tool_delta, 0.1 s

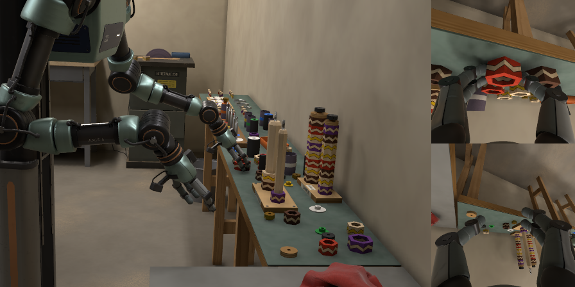R -13 473 1314, 47 82 34, -59 -1 81, 62, tips 0 -40 145, 12 39 146, -12 39 146. L 122 571 2015, 55 82 18, -32 0 95, 54, tips 0 36 146, 12 -34 147, -12 -35 146. Base. Camera 594, 1 24 97, 100 -5 0

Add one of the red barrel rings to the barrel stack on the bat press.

R500500500500500500501t500501500i500500500m500500500 L498501496500500500482t500478494i500513497m500516497 B500500500
